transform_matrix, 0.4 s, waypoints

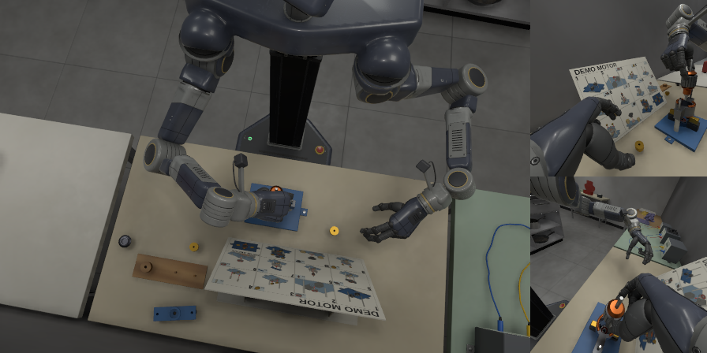R 382 17 1069, -38 -1 -93, -1 100 0, 21, tips 17 21 124, 16 70 125, 7 45 63, -10 43 56, -22 42 51. L 397 286 1012, 6 -62 -78, -89 33 -32, 72, tips 15 -3 125, 23 -90 125, 6 -90 126, -10 -41 66, -21 -39 60. Base. Camera 603 33 2010, -27 -6 -96, -18 98 -1
right matrix: -0.926 -0.008 -0.377 0.382 -0.007 1.000 -0.006 0.017 0.377 -0.003 -0.926 1.069; gripper: 0.021; thumb: 0.017 0.021 0.124; index: 0.016 0.070 0.125; middle: 0.007 0.045 0.063; ring: -0.010 0.043 0.056; little: -0.022 0.042 0.051
left matrix: -0.458 -0.887 0.055 0.397 -0.711 0.329 -0.621 0.286 0.533 -0.324 -0.781 1.012; gripper: 0.072; thumb: 0.015 -0.003 0.125; index: 0.023 -0.090 0.125; middle: 0.006 -0.090 0.126; ring: -0.010 -0.041 0.066; little: -0.021 -0.039 0.060
base: 0.000 0.000 0.000

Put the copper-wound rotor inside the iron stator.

right matrix: -0.932 -0.008 -0.362 0.381 -0.007 1.000 -0.004 0.014 0.362 -0.001 -0.932 1.026; gripper: 0.006; thumb: 0.020 0.047 0.117; index: 0.018 0.045 0.117; little: -0.022 0.042 0.050
left matrix: -0.458 -0.887 0.055 0.397 -0.712 0.329 -0.621 0.286 0.533 -0.324 -0.782 1.012; thumb: 0.015 -0.002 0.125
